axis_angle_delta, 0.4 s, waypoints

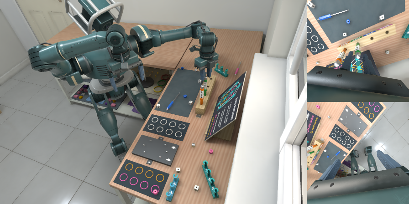R 416 -17 1100, 0 0 -100, 0 -100 0, 110. L 410 382 936, 0 0 -100, -4 100 0, 30. Base. Camera 1105 -186 1638, -68 25 -69, 46 88 -13

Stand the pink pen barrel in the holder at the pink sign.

right position: 0.0 0.0 0.0
left position: 0.5 0.9 2.0; rotation: -0.02 0.13 0.99 14.0
base: 0.0 0.0 0.0
